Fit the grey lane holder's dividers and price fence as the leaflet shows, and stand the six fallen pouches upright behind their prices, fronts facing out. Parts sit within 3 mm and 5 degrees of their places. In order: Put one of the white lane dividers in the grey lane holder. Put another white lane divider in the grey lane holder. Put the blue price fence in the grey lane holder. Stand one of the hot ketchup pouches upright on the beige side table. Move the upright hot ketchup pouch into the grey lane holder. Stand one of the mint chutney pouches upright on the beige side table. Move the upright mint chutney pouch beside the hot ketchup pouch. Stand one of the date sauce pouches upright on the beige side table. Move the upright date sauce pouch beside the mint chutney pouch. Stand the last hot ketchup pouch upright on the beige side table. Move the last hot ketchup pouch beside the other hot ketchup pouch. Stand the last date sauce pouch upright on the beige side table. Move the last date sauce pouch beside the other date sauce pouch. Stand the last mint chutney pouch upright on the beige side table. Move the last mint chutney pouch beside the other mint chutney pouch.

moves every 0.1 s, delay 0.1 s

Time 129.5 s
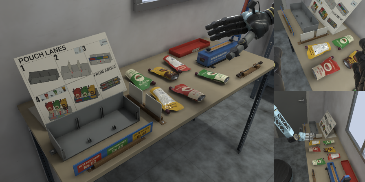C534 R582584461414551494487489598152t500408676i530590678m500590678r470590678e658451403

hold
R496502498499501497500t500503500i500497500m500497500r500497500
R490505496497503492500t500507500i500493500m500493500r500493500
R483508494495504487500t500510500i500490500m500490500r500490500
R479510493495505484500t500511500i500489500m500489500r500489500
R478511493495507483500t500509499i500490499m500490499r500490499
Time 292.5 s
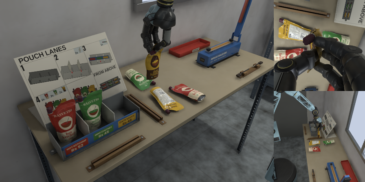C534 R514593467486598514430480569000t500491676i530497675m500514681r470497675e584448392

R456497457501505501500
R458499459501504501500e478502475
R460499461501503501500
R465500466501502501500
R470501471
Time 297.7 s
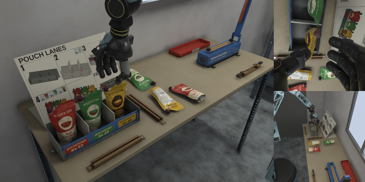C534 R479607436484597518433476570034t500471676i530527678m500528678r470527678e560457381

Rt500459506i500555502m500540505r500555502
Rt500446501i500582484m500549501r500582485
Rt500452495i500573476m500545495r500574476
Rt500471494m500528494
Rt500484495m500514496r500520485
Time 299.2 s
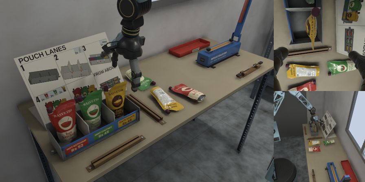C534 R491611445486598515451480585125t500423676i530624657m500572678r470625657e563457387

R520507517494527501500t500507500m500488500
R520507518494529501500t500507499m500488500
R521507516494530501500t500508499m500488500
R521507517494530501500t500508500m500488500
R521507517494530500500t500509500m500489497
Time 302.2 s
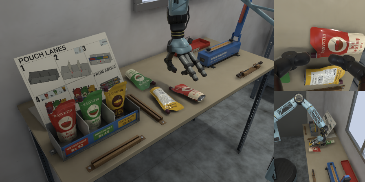C534 R552640494513598485562480424034t500470658i530624657m500528660r470625657e537499416

R501517501
hold
R499501499
hold
hold
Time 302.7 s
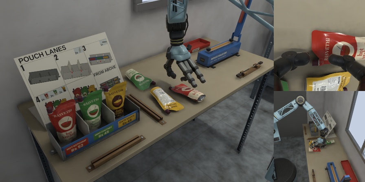C534 R552646494513598485562480424034t500470658i530624657m500528660r470624657e536502417

R500508498
R500516496
R501521496
R501520498
R500516499
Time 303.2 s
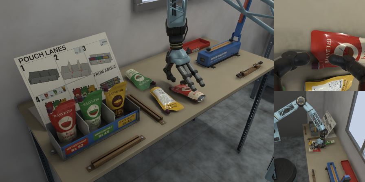C534 R553653492513598485562480424034t500470658i530624657m500528660r470624657e535506419

R500512500t500502500m500498500
R501507499t500506500m500495500
R502503498t500509500m500491500
R503502497t500511500m500489500
R503502497t500503498i500498502m500494497r500498502
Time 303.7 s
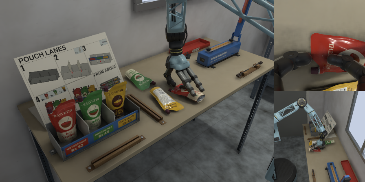C534 R553657492513598485562480424023t500475658i530624657m500522660r470624657e535508420

R503503497500499500500t500507496i500493506m500489494r500493506
R503503497t500510494m500484491
R503502497i500492506r500492506
R503501497t500509497i500492506m500490497r500492506
Ri500492506r500492506
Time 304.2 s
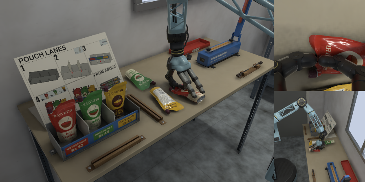C534 R554658490513598485563480425001t500484654i530617663m500508654r470619662e535507420

Rt500506500i500492505m500494499r500492506
Rt500507499i500492505m500491497r500492506
Rt500509497i500492505m500488494r500492505
Rt500509497i500492505m500486493r500492505
Rt500510496i500492505m500485492r500492505
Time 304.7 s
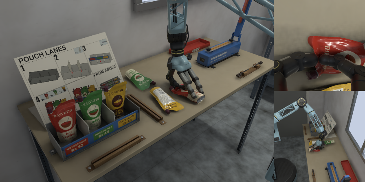C534 R554658490513598484563479425001t500486655i530609669m500510658r470613666e535507420

Ri500492505r500492505
R500503500i500492505m500483490r500492505
Rr500492505
Rr500492505
R498498502t500508497i500496502m500484490
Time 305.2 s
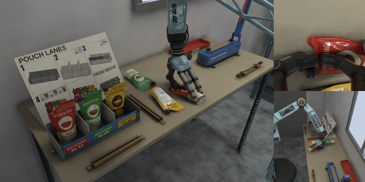C534 R554658490513598484563479425000t500487655i530604672m500511660r470611667e535507420

R495488506t500508498m500485491r500492505
R492478510t500507498m500486491r500492505
R489469513i500497502m500486492r500492505
R488463513501500501500i500497501r500492504
R491461511502500502500
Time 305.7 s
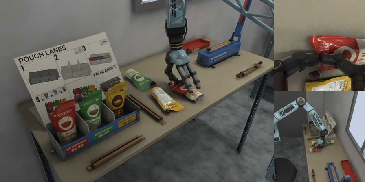C534 R551647494513598485563480425000t500488655i530600674m500511661r470602673e536502417

R495460506504500503500
R501460499506500505500t500506498i500497501r500496501e511466480
R507463492507500506500i500497501r500497501
R513470484507500506500
R518476479507500506500
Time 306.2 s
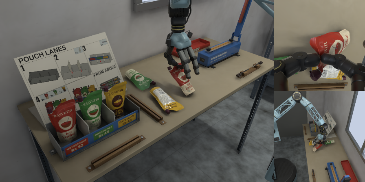C534 R550627495505600495564493424000t500489655i530596676m500512662r470595676e543483407

R520480477507500506500
R519483477507500505500m500484489
R517487479506501504500t500504500
R515490481504501504500m500483488
R514493484503500503500
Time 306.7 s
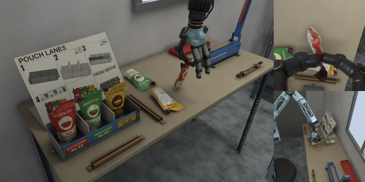C534 R560618483494600507564509423000t500491653i530595676m500513663r470594676e558465398

R512497487502500502500
R507502491
R503507496500500500500
R501511499
R500509500
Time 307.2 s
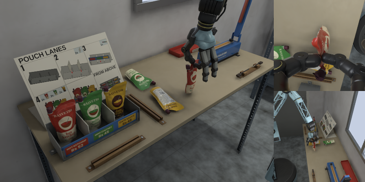C534 R564619479492599510563513424000t500491654i530595676m500513664r470594676e562462398

Rt500504500
hold
R501499500
hold
hold
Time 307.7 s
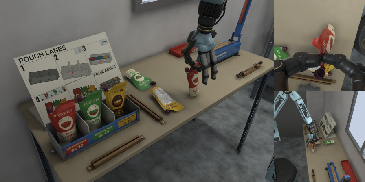C534 R564621479492599510563513424000t500491654i530595676m500513664r470594676e562462399

hold
hold
hold
hold
hold
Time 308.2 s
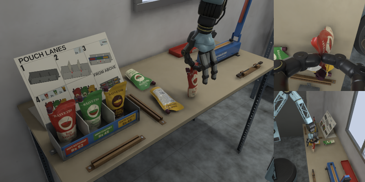C534 R564621479492599510563513424000t500490656i530595676m500513663r470594676e562462399

Rt500506497
Rm500484490
hold
hold
Rm500485491
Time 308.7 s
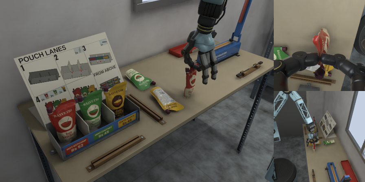C534 R564621479492599510563513424000t500488658i530595676m500511661r470594676e561462399

hold
hold
hold
hold
hold
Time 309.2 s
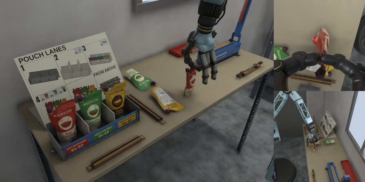C534 R564621479492599510563513424000t500488658i530595676m500511660r470594676e561462399

R500500500t500506496i500503499m500488493r500504499
Rt500499498i500514493m500498497r500514493
Rt500491499i500525485m500508499r500525485
Rt500489500m500511500
Rt500489501i500516489m500512502r500516489
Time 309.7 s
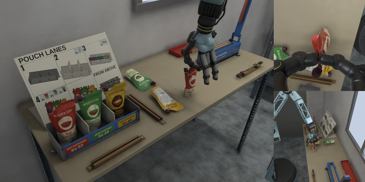C534 R564621479492599510563513424005t500484657i530612667m500513659r470612667e562462399

Rt500492501i500509493r500509493
Rt500494500
Rt500496501
hold
Rt500501501
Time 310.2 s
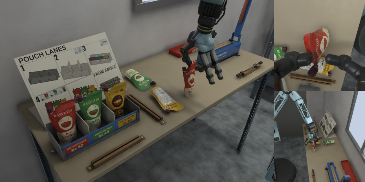C534 R564621479492599510563513424024t500474658i530624657m500522660r470624657e562462399

R500497500t500498500m500503500
R500493500m500502500
R500487500m500504500
R500482500t500495500m500506500
R500481499t500493501m500509500
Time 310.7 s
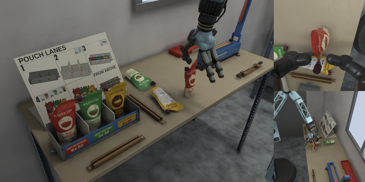C534 R564617479492599510563513424029t500472658i530625657m500525660r470625657e563460395

R500482500m500507500
R500487500t500496500
R500494500500500500500
hold
Rt500499500
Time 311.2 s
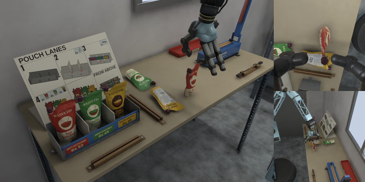C534 R564611479492599510563513424043t500466658i530625657m500533660r470625657e564458392

hold
Rt500498502i500499501m500501501r500499501
Rt500490510i500493506m500509508r500493506
Rt500472519i500483513m500531518r500481514
Rt500456518i500472518m500548517r500472518
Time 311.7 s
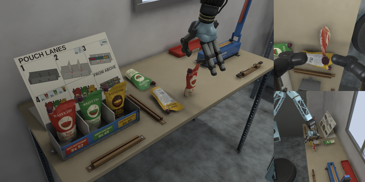C534 R564611479492599510563513424054t500461663i530621660m500538665r470621660e564458392

Rt500455510m500542510r500473516
Rt500467501i500482509r500482509
Ri500490504m500510499
Rt500492498m500506499
Rm500505499
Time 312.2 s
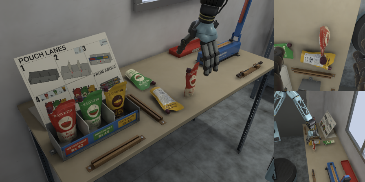C534 R564611479492599510563513424152t500410677i530592677m500587679r470591678e564458392

hold
hold
hold
hold
R500500500501494500500t500502500i500497500m500497500r500498500
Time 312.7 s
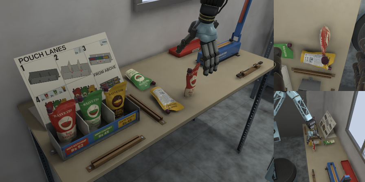C534 R564611479492599510563513424152t500407676i530591678m500591678r470591678e564458392

R500500500502486499500t500506500i500494500m500494500r500494500
R501500500502477497500t500509500i500491500m500491500r500491500
R501500500502471497500t500510500i500490500m500490500r500490500
R500500500503468497500t500510500i500490500m500490500r500490500
R501500501503467496500t500508500i500490500m500490500r500490500
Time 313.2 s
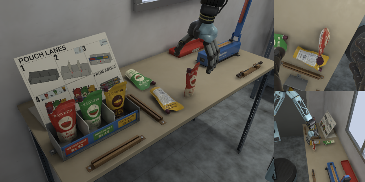C534 R564611479491599510587513453139t500417677i530579678m500579679r470580679e570455394

R501500500503467496500t500507499i500489499m500490499r500489499
R500500500503467497500t500506499i500489500m500490499r500489499
R501500500503467497500t500506499i500489500m500490500r500489500
R501499500503466497500t500507499i500489500m500490500r500490500
R501500500503466496500t500508500i500488500m500489500r500489500
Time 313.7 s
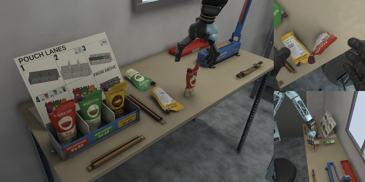C534 R564611479491599510599507514113t500427676i530563678m500564678r470563678e578453398

R501500501503467496500t500509500i500488500m500489500r500489500
R500500501503467497500t500510500i500488500m500488500r500488500
R501500500503467497500t500510500i500488500m500488500r500488500
R501500500504467497500t500510500i500488500m500488500r500488500
R501500500504467497500t500510500i500488500m500488500r500488500
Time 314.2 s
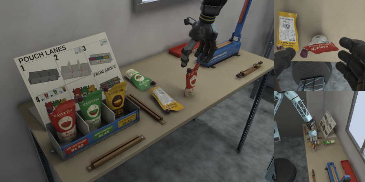C534 R565611479491599510572499570084t500439676i530545678m500547678r470546678e585451401

R501500500503466496500t500510500i500495500m500495500r500495500
R500500500503466496500t500510500i500495500m500495500r500495500
R500500500503467497500t500511500m500496500r500497500
R500500500503467497500t500512500
R501500500503467497500t500501500i500499500m500499500r500499500
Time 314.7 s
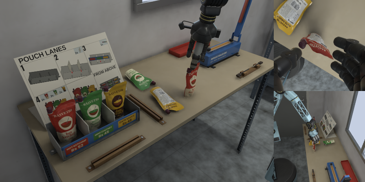C534 R565611479491599510517491598060t500453676i530536678m500537678r470537678e592450404

R500500500503467496500t500505499i500497499m500496499r500496499
R500500499503467496500t500502500i500499500m500499500r500499500
R500500500503467497500t500505500i500500501
R501500500503467497500t500501500i500501500
R501500500503469497500t500506499i500497500m500497500r500497500
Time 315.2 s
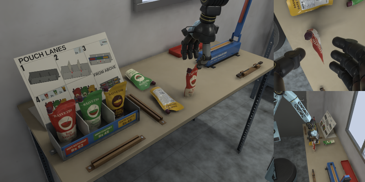C534 R565611479490599510455487589052t500459676i530535678m500535678r470535678e599450407

R500500499502476498500t500501500i500501500m500501500r500501500
R500500500501484498500t500502500i500499500m500499500r500499500
R500500500501491499500t500505499i500497499m500497499r500497499
Rt500503500i500499500m500499500r500499500
Rt500504500i500498500m500498500r500498500
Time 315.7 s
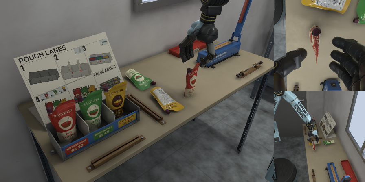C534 R565611479490599510428486568047t500463675i530533678m500533678r470533678e601450409

Rt500500501i500500501r500500501
Rt500503500i500498500m500497500r500497500
Rt500503500r500498500
Rt500501500m500499500r500499500
Rt500501500r500499500
Rt500506499i500497500m500497500r500497500
Rt500503500
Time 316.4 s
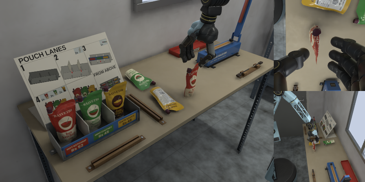C534 R565611479490599510428486568040t500467676i530531678m500530678r470531678e601450409

Ri500499500m500499500r500499500
Rt500507498i500496499m500496499r500496499
Rt500499500i500501500m500501500r500501500
Rt500504500i500498500m500498500r500498500
Rt500498502i500500501m500500501r500500501
Rt500501500i500499500m500499500r500499500
Rt500498500m500500501
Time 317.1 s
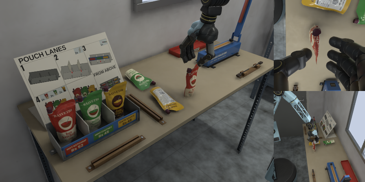C534 R565611479490599510428486568033t500471675i530527678m500528678r470527678e601450409

Rt500499500m500501500
R500501500t500500501i500499500m500498500r500499500
R500508500t500501500m500498499
R499515499500499500500t500505499i500498500m500497499r500498500
R499519499499498500500t500502500m500497500
R499520498500498500500t500504500i500496500m500496500r500496500
R500518499500499500500t500504500i500496500r500496500
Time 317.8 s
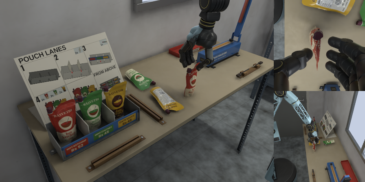C534 R564619478490599509427486567027t500474676i530525678m500524678r470525678e600453414

R500515499t500504500i500496500m500496500r500496500
R500508500t500504500i500496500m500496500r500496500
Rt500499500i500501500m500501500r500501500
Rt500505499i500498500m500498500r500498500
Rt500501500i500499500m500499500r500499500
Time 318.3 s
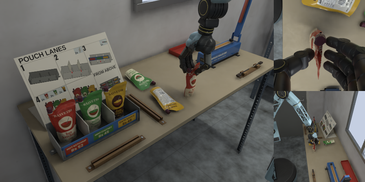C534 R564623478490599509427486567020t500478675i530522678m500521678r470521678e599455417

Rt500504500i500496500m500496500r500496500
Rt500503500i500496500m500496500r500496500
Ri500496500m500496500r500496500
Rt500504500i500496500m500496500r500496500
Ri500496500m500496500r500496500
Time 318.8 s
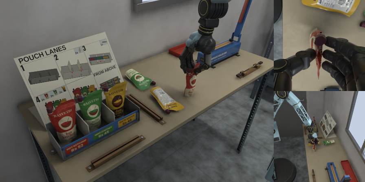C534 R564623478490599509427486567010t500482675i530516678m500516678r470516678e599455417

Rt500503500i500496500m500496500r500496500
Rt500503500i500496500m500496500r500496500
Rt500503500i500496500m500496500r500496500
Rt500503500i500496500m500495500r500496500
Rt500504500i500496500m500495500r500496500
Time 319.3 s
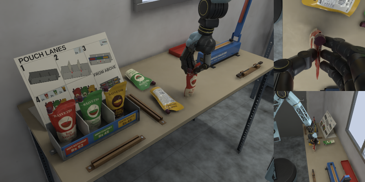C534 R564623478490599509427486567001t500486675i530511678m500511678r470511678e599455417

Ri500496500m500495500r500495500
Rt500505500i500495500m500494499r500495500
Rt500501500i500495500m500496499r500495500
Ri500495500m500498499r500495500
Rt500507497i500498499m500494498r500498499
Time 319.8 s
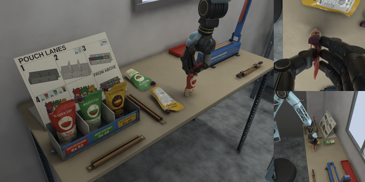C534 R564623478490599509427486567001t500485677i530505678m500509679r470505678e599455417

Rt500513495i500497498m500492497r500496498
Rt500518492i500495497m500489496r500494497
Ri500495497r500494497
hold
hold
R500497500
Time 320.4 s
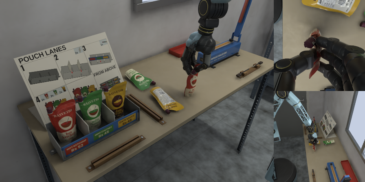C534 R564623478490599509427486567000t500489676i530500675m500512680r470500676e599455417

R500493500
R499486498
R496480496
R490475492
R483472488i500499500
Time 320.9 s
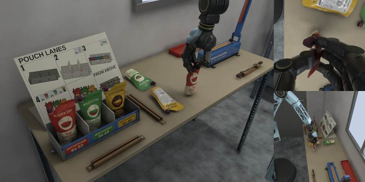C534 R564618477490599509427486567000t500489676i530500675m500512680r470499675e600452413

R476471483501500500500
R470471478501501501500
R463474472m500485494
R457478469500502501500
R452483466
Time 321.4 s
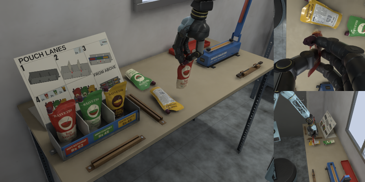C534 R548602466489599511428485567000t500490676i530500675m500513681r470499675e597445394

R451486464501502501500
R451488463501502501500
R450489464501502501500
R450490464500502502500
R450491463500502502500
